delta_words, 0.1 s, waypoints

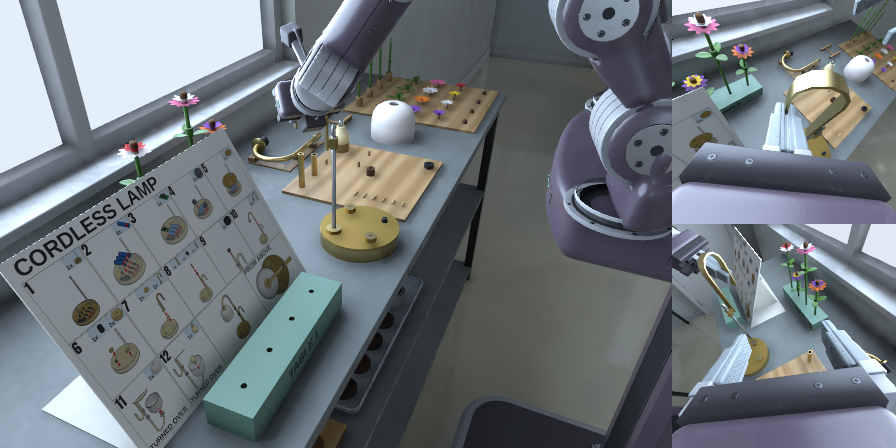R 8 299 1112, -62 49 -62, -70 1 71, 94. L -66 332 841, -26 55 79, 95 -1 32, 2. Base. Camera 1421, 0 55 84, 100 0 0

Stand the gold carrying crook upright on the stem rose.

R near 1 tipaway 0 L left 1 down 9 near 1 tipaway 0 close 2 B500500500
